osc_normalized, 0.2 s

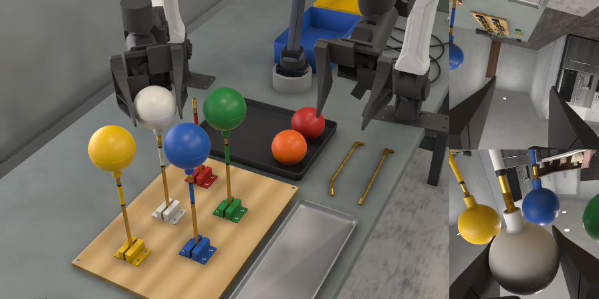R 579 -66 256, 82 57 -1, -57 82 0, 75. L 501 232 269, 91 -13 -40, 14 99 -1, 75. Camera 1339 393 842, -73 -32 -60, -37 93 -4

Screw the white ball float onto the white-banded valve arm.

[-0.104, -0.080, 0.000, 0.002, 0.005, 0.010, -1.00, 0.000, 0.000, 0.000, 0.000, 0.000, 0.000, -0.99]
